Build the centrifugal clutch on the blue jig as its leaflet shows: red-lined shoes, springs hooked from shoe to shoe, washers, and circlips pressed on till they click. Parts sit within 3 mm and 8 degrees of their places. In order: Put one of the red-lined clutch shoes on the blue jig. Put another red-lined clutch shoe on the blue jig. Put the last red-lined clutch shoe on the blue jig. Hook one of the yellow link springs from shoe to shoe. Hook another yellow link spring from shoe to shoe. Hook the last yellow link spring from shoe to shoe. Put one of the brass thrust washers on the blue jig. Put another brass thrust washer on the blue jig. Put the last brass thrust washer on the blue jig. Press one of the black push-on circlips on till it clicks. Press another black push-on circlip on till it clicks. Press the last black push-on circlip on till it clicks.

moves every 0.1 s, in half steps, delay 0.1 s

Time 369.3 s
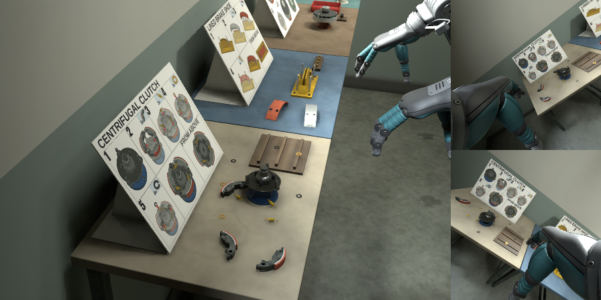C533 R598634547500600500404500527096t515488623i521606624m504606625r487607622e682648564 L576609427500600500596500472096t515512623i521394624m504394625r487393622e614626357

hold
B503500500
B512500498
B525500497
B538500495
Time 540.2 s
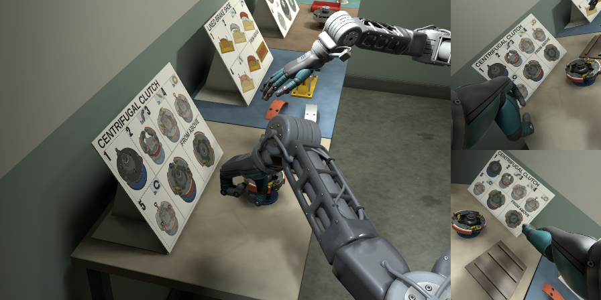C533 R546657559500600500400500504008t557595582i519617619m504617623r483628611e647635600 L508657452500600500580500440007t517469607i518437608m506457574r490460566e558626353

Rt468458498i499450501m503446450r506427450
Rt476470494i501478497
Rt487483495
Rt494496496i500497499m500500496r500499494
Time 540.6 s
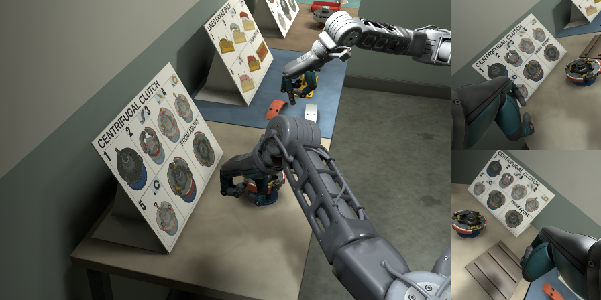C533 R546657559500600500400500504000t526549583i516554626m506544577r490541570e647635600 L508657452500600500580500440007t517469607i518437608m506457574r490460566e558626353

Rt498498499i501496499r500500498
Rt505504503i499513503m500500505r500499500
Rt519520508i498548501m499509529r500501517
Rt529535506i504576486m497551550r497523546
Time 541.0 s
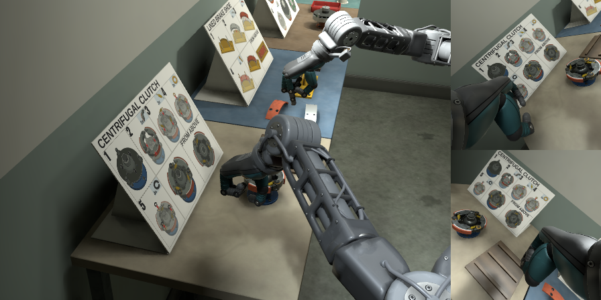C533 R546657559500600500400500504000t526548584i516558627m506543578r490540568e647635600 L508657452500600500580500440007t517469607i518437608m506457574r490460566e558626353

Rt528543496i506572473m498595530r494574547
Rt513541483i508546473m499594499r493600513
Rt502526483i508523480r496579485
Rt502511489i505507493r500527487
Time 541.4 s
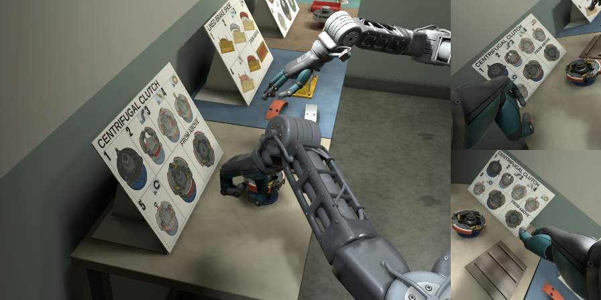C533 R546657559500600500400500504026t559597580i522635606m504640614r483624614e647635600 L508657452500600500580500440007t517469607i518437608m506457574r490460566e558626353

Rt500502498i504502498m501499500r500503497
Rt499492509i503492507m501451520r501472515
Rt490484517i503481514m501404499r504423507
Rt480479517i502480513m501405458r507404467
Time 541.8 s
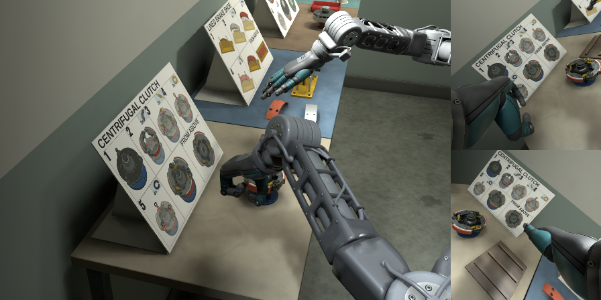C533 R546657559500600500400500504011t556599580i528632609m505618624r484621614e647635600 L508657452500600500580500440007t517469607i518437608m506457574r490460566e558626353

Rt479483513i501483509m501444442r506432443
Rt485492503i500492503r503478449
Ri500495501
Rt499498500i500502498m500500493r500501493
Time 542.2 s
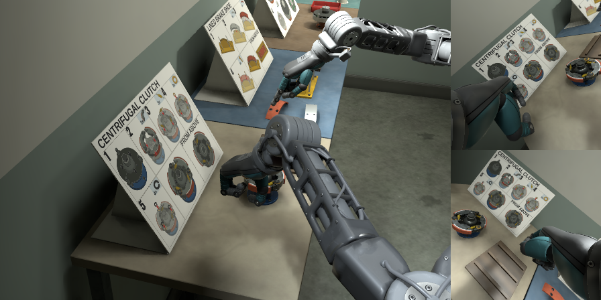C533 R546657559500600500400500504000t533580595i528607624m506540570r490537563e647635600 L508657452500600500580500440007t517469607i518437608m506457574r490460566e558626353

Rt500498501m500501495
Rt499494506i498504498m500501497
Rt498470524i494502499m500501502r500501501
Rt493437531i492501499m500502507r500501503
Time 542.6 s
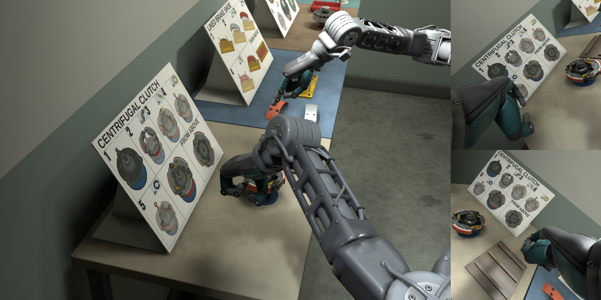C533 R546657559500600500400500504000t533576598i527606624m506540564r490537559e647635600 L508657452500600500580500440007t517469607i518437608m506457574r490460566e558626353

Rt485424521i490501499m501501507r500501504
Rt486443507m501501505r500501505
Rt489466497i496502499m500502504r500502504
Rt495484496
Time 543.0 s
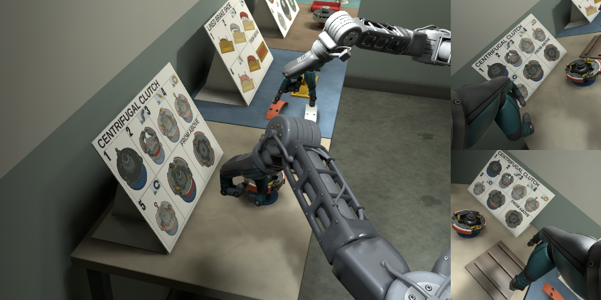C533 R546657559500600500400500504059t519499626i516604624m507542572r490539564e647635600 L508657452500600500580500440007t517469607i518437608m506457574r490460566e558626353

hold
R499502498500498500500t499506500i500494501
R495504483500492500500t500509501i500488501
R491510463500482500500t500509501i500492501
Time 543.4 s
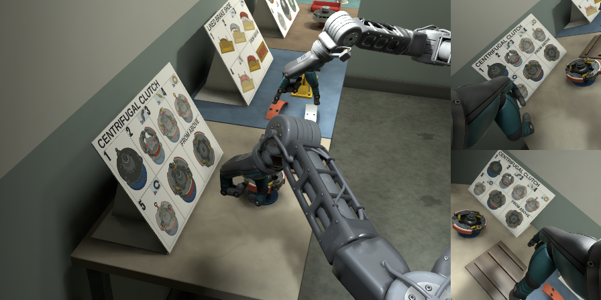C533 R546657559500600500400500503064t515493624i515601625m506544574r490540566e647635600 L508657452500600500580500440007t517469607i518437608m506457574r490460566e558626353

R487514441500470500500t500506500i500494500
R483518427500462500500t500506501i500496501
R479518416500456500500t500502500i500499500
R477520412500454500500i500499500
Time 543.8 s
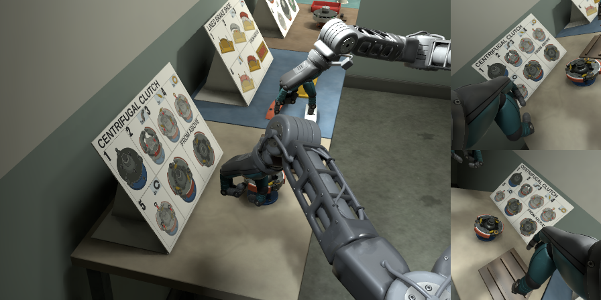C533 R543661546500600500402500481051t515502625i515592626m506544574r490540566e642638598 L508657452500600500580500440007t517469607i518437608m506457574r490460566e558626353

R477520410500454500500
R479524411500456500500
R480526419500460500500i500501500
R484532433498466501500i500501500
